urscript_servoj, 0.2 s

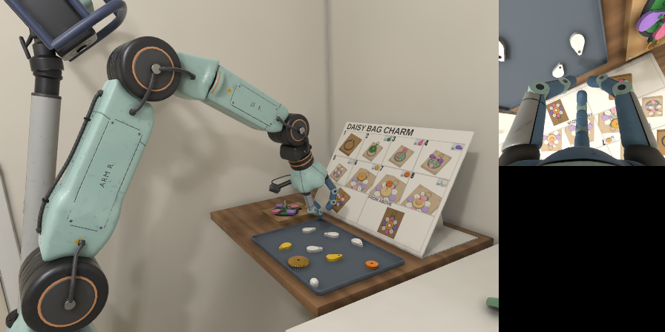R joints -8 9 97 0 34 -26, 580 79 72, 44 9 -89, 75 52 42, 20, tips 0 -18 147, 15 9 146, -15 9 147. Torso joints 63. Base. Camera 27 -596 390, 45 87 -22, 88 -47 -7
servoj([-0.1313, 0.1578, 1.6966, 0.0078, 0.5922, -0.4529])
rq_move(220)
set_thumb([0.000, -0.018, 0.147])
set_index([0.015, 0.009, 0.146])
set_middle([-0.015, 0.009, 0.147])
set_torso([0.063])
set_base([0.000, 0.000, 0.0000])

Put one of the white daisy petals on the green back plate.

servoj([-0.0899, 0.3170, 1.4003, -0.0147, 1.0087, -0.2123])
set_index([0.016, 0.009, 0.146])
set_middle([-0.016, 0.009, 0.147])
set_base([0.000, 0.000, -0.0001])
